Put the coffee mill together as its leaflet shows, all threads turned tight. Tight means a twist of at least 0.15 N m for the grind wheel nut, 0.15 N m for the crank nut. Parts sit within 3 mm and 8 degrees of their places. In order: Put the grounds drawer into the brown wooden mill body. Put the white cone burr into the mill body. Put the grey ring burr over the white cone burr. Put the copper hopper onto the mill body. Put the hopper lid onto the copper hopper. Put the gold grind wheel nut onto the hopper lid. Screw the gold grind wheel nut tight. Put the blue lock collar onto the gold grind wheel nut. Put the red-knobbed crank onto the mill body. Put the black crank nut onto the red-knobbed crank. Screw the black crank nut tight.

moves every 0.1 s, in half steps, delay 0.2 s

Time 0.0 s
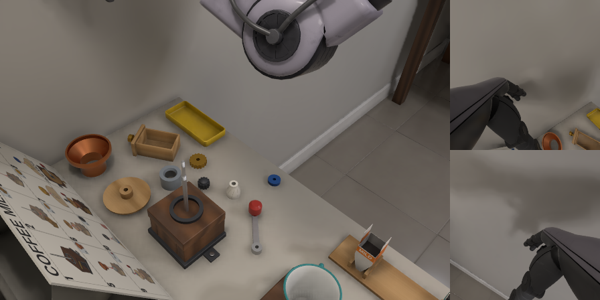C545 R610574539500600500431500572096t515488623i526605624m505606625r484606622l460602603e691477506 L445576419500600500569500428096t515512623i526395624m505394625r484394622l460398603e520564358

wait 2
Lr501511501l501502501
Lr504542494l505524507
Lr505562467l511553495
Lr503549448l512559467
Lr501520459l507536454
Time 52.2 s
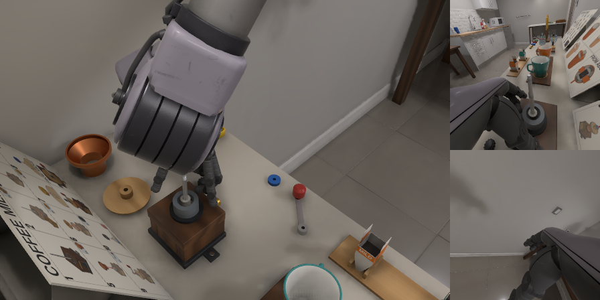C545 R662575487500600500487500599096t515488623i526605624m505606625r484606622l460602603e708477412 L485650369486589456402493517088t515509624i525399626m505414624r489461565l473463558e487572328

Lm500501500
L498490508
L492474523500496500500
L484472530500480504500
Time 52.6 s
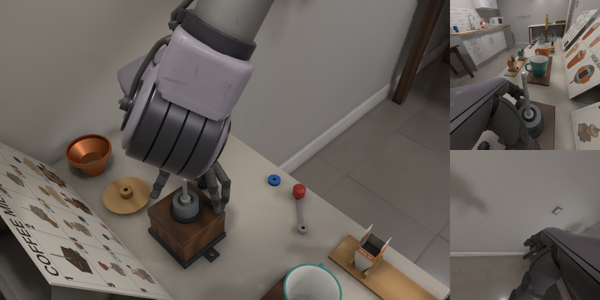C545 R662575487500600500487500599096t515488623i526605624m505606625r484606622l460602603e708477412 L485651368486588455402493517096t515512623i526395624m505393625r489460566l473463560e488572328

L478484525501456507500
L473496517502440510500
L467502519502434510500
L466504523502432510500
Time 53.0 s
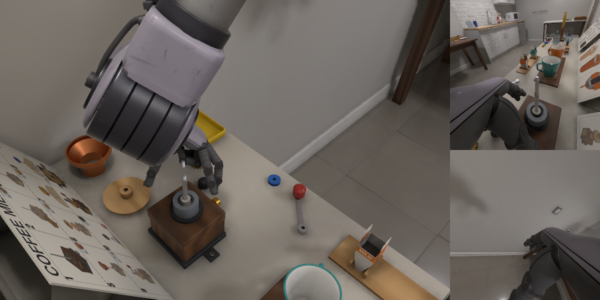C545 R662574487500600500487500599096t515488623i526605624m505606625r484606622l460602603e708477412 L482647373492588453401488495096t515512623i526395624m505394625r489460566l473463560e480568329

L463504523502432510500
L461506522503432511500
L459506521503432511500
L461506522503434511500
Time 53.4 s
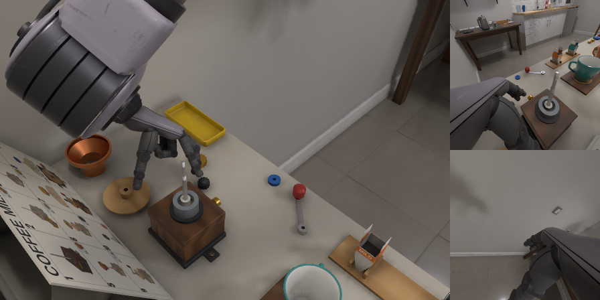C545 R662574487500600500487500599096t515488623i526605624m505606625r484606622l460602603e708477412 L475648378509588454417481447096t515512623i526395624m505394625r489460566l473463560e468557327

L461506522502432513500
L461506522502432513500
L462506521503432511500
L462506521503432511500
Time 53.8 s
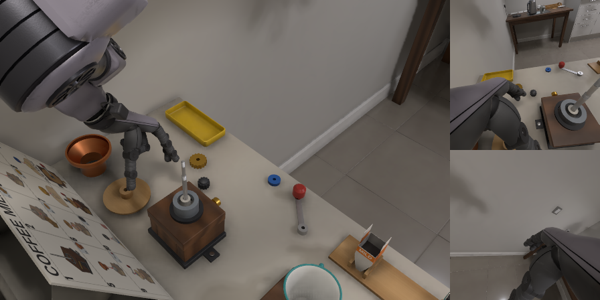C545 R662574487500600500487500599096t515488623i526605624m505606625r484606622l460602603e708477412 L467649383522590463455476414096t515512623i526395624m505394625r489460566l473463560e461547324

L462506521501432512500
L464506522501432512500
L465506520502432513500
L465506520504432514500
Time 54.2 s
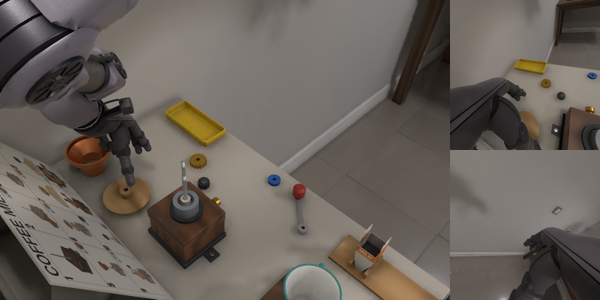C545 R662574487500600500487500599096t515488623i526605624m505606625r484606622l460602603e708477412 L459650389531592477504474403096t515512623i526395624m505394625r489460566l473463560e460544320

L466506521502432513500
L468506522502432513500
L466508523502432513500
L466508521502434513500
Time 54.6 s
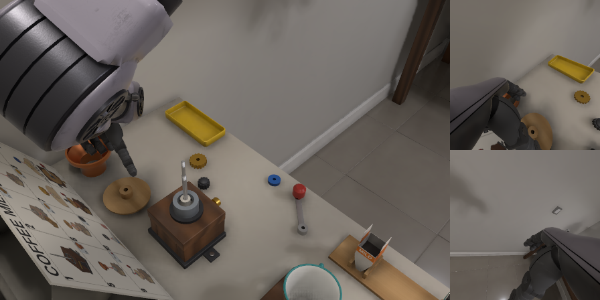C545 R662574487500600500487500599096t515488623i526605624m505606625r484606622l460602603e708477412 L451651394530595494553478418096t515512623i526395624m505394625r489460566l473463560e468549315

L466506521501432514500
L468506522501432514500
L467506523502434513500
L467506523501432512500
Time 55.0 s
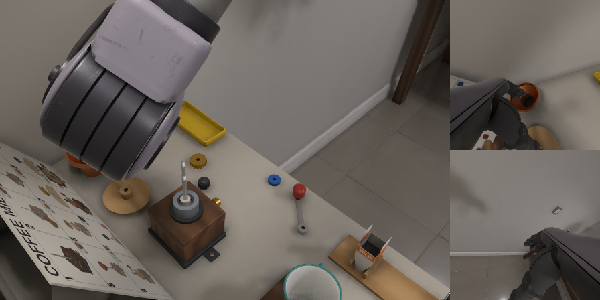C545 R662575487500600500487500599096t515488623i526605624m505606625r484606622l460602603e708477412 L443652399521597508588485455096t515512623i526395624m505394625r489460566l473463560e477559316

L467506523501432512500
L469506524500434513500
L473506522500440513500
L476506519500448509500
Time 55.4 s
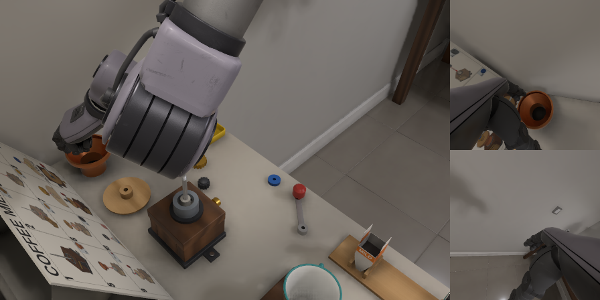C545 R662574487500600500487500599096t515488623i526605624m505606625r484606622l460602603e708477412 L435654405507598517600493503096t515512623i526395624m505394625r489460566l473463560e485570326

L481504515499458506500
L488502510499472506500
L495502504
hold
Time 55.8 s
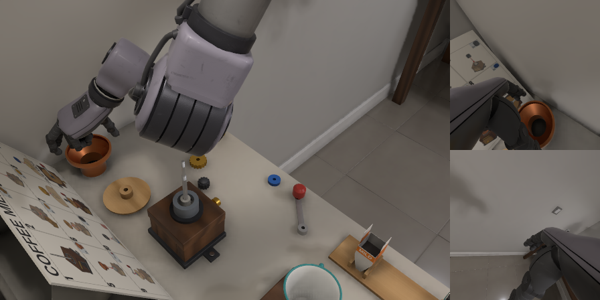C545 R662574487500600500487500599096t515488623i526605624m505606625r484606622l460602603e708477412 L430654409495598517593498538096t515512623i526395624m505394625r489460566l473463560e489577340

hold
hold
L500512500
L500522500
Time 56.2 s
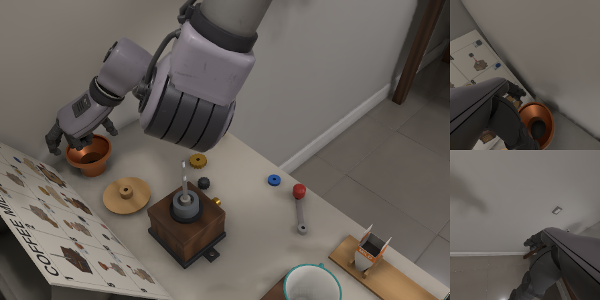C545 R662574487500600500487500599096t515488623i526605624m505606625r484606622l460602603e708477412 L430655409493598516592500540096t515512623i526395624m505394625r489460566l473463560e490577342

L500526500
L500524500t500494502i500502501m500502500
L500520500499498502500t500490501i500505501m500505500
L500514500t500492501m500505500
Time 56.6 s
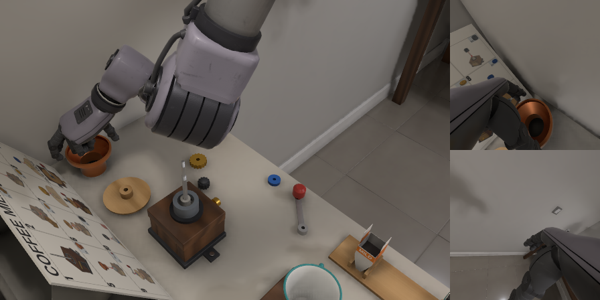C545 R662574487500600500487500599096t515488623i526605624m505606625r484606622l460602603e708477412 L429659409493598516592499540096t515512623i526395624m505394625r489460566l473463560e491578344

L501508498t500499500i500505500m500505500
Lt500499500i500501500m500501500
L500502500t500491501i500503501m500503500r500500499l500500499
Lt500483502i500505502m500505501r500500497l500500497
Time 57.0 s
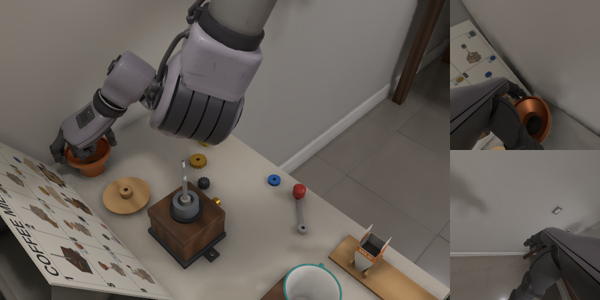C545 R662574487500600500487500599096t515488623i526605624m505606625r484606622l460602603e708477412 L429662409493598516591500541092t515506624i525400625m505399625r489460566l473463560e493579347

Lt500480502i499509502m500508501
Lm500509501r500500497l500500497
Lt501481501i499511501m500510500r500500497l500500498
Lr500500497l500500498
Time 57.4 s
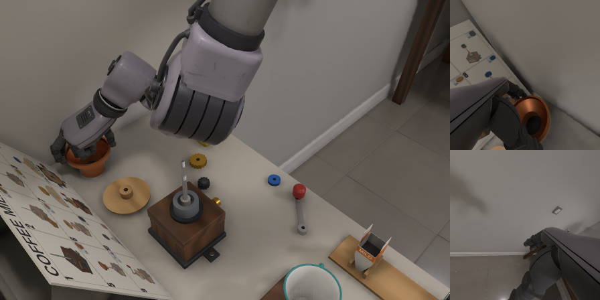C545 R662574487500600500487500599096t515488623i526605624m505606625r484606622l460602603e708477412 L429662409493598516591500541089t515503625i525400626m505399625r489460564l473463557e493579347

L501496498r500500497l500500498
L507476495i499509502r500499497l500499498
L515450488
L532436474500494500500t502481502r500499498l500499498
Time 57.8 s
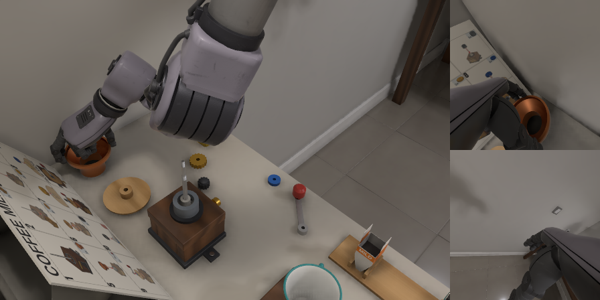C545 R662574487500600500487500599096t515488623i526605624m505606625r484606622l460602603e708477412 L430661409493598516591500541088t515503624i525401625m505399625r489460560l473463554e493579347

L548430460498488499500
L557428456499488497500r500499498l500499498
L560428455501488498500
L559430452500488500500
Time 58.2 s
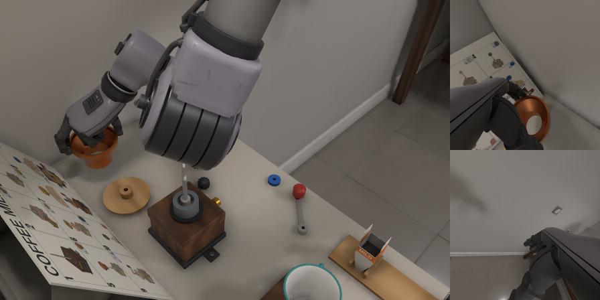C545 R662574487500600500487500599096t515488623i526605624m505606625r484606622l460602603e708477412 L438647402492598515589500546089t515503625i525400625m505399625r488458557l473461552e491576334

L561430453498488499500
L561428453498490499500
L561426453500488500500
L559430452500488500500
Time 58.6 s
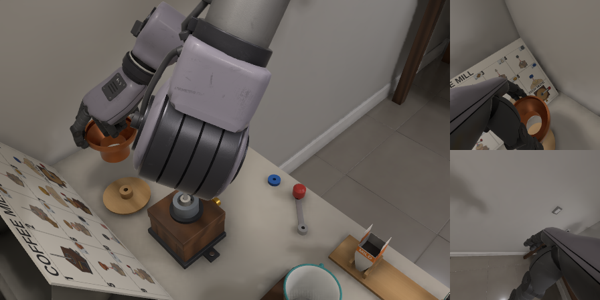C545 R662574487500600500487500599096t515488623i526605624m505606625r484606622l460602603e708477412 L453629391490598515584500554089t515503625i525400625m505399625r488458556l472461551e493570317

L561430453498488499500
L562434451498488499500
L568440448499488497500
L573458443499488497500
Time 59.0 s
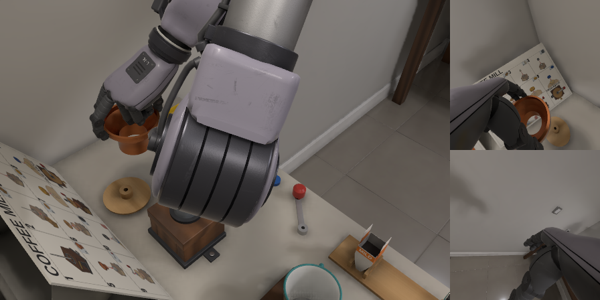C545 R662575487500600500487500599096t515488623i526605624m505606625r484606622l460602603e708477412 L464615382489598514580500561089t515503625i525400625m505399625r488458556l472461551e498567310

L573478443500488500500
L565492450500490500500
L549502463500492500500
L526518477
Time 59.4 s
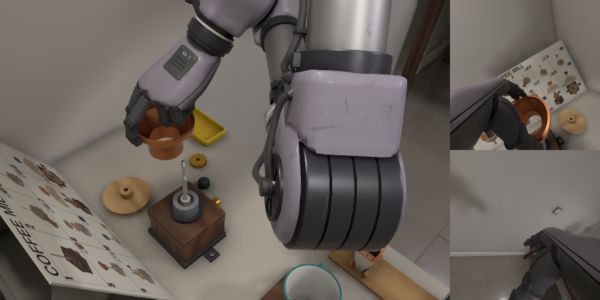C545 R662574487500600500487500599096t515488623i526605624m505606625r484606622l460602603e708477412 L480607370489598513574500567089t515503625i525400625m505399625r488458556l472461551e521567303

L507536490503498499500
L498554495505500498500
L497564494508500497500
L499566493508500497500
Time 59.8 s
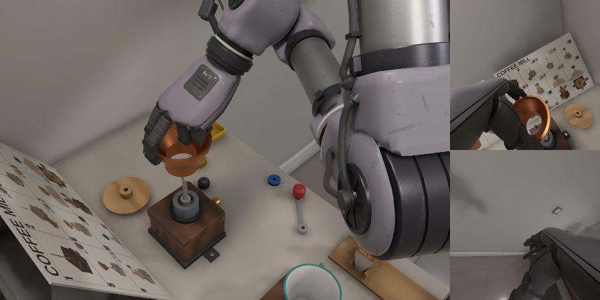C545 R662574487500600500487500599096t515488623i526605624m505606625r484606622l460602603e708477412 L484613365488598514572499569089t515503625i525400625m505399625r488458556l472461551e536564300

L499562493508500497500
L500554496
L497542496505500498500
L499532497
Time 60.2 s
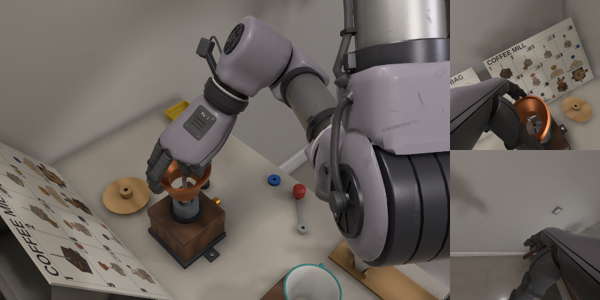C545 R662574487500600500487500599096t515488623i526605624m505606625r484606622l460602603e708477412 L484627364490598519572493569089t515503625i525400625m505399625r488458556l472461551e533562297

L500524496503500499500
L500514500
hold
hold
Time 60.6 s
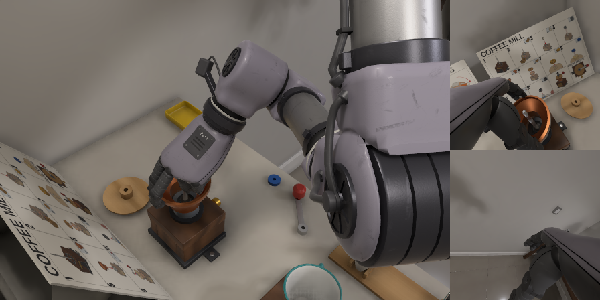C545 R662574487500600500487500599096t515488623i526605624m505606625r484606622l460602603e708477412 L484634364491597522572491569089t515503625i525400625m505399625r488458556l472461551e532562297

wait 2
L499502502
L500504504
L502502505
L503500506
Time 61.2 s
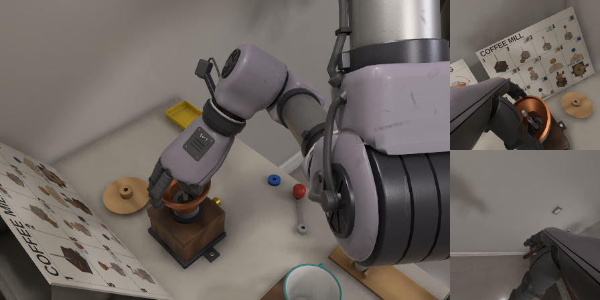C545 R662575487500600500487500599096t515488623i526605624m505606625r484606622l460602603e708477412 L484635364491597522572491569089t515503625i525400625m505399625r488458556l472461551e532562297

L502502505496500500500
L502506505492500503500
L502506505492500503500
L502504505492500503500
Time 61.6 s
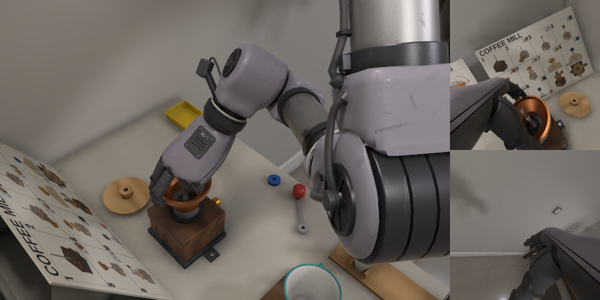C545 R662575487500600500487500599096t515488623i526605624m505606625r484606622l460602603e708477412 L484635365491597520572493569089t515503625i525400625m505399625r488458556l472461551e533564300

L500502504492500503500
L502504505492500503500
L501506503495500502500
L500510500
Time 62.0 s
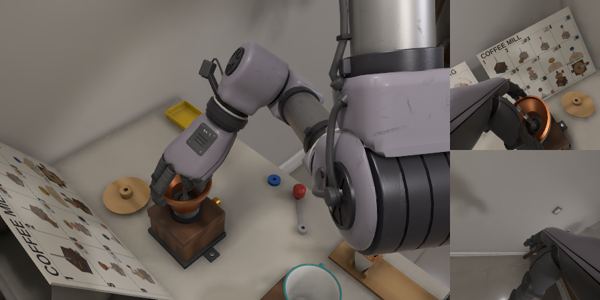C545 R662574487500600500487500599096t515488623i526605624m505606625r484606622l460602603e708477412 L485636366489598515572498569089t515503625i525400625m505399625r488458556l472461551e534567303

L500510500
L500510500
L500510500
L500510500
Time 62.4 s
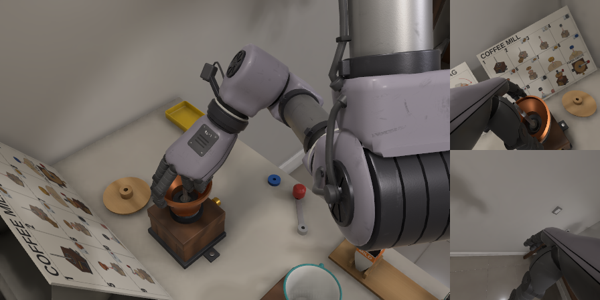C545 R662575487500600500487500599096t515488623i526605624m505606625r484606622l460602603e708477412 L485638366488599512572500569089t515503625i525400625m505399625r488458556l472461551e535568304

L500508500
L500506500
L500504500
L500504500
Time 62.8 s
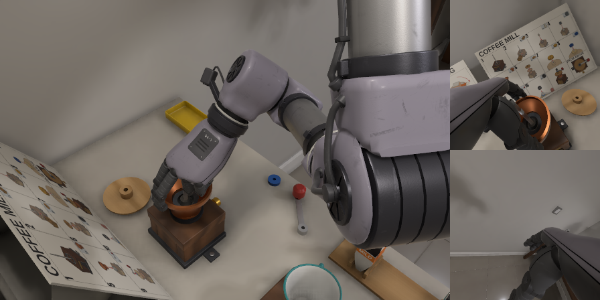C545 R662574487500600500487500599096t515488623i526605624m505606625r484606622l460602603e708477412 L485641366488599513572500569089t515503625i525400625m505399625r488458556l472461551e534568305

hold
L500500500
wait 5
Lt501482501i500509502r500499500l500499500
Lt500492501i500504501m500504501
L500498500t500501500i500501500m500500501r500501500l500501500
Li500499500m500499500r500501500l500501500
hold
Lt500500501i500499500m500499499
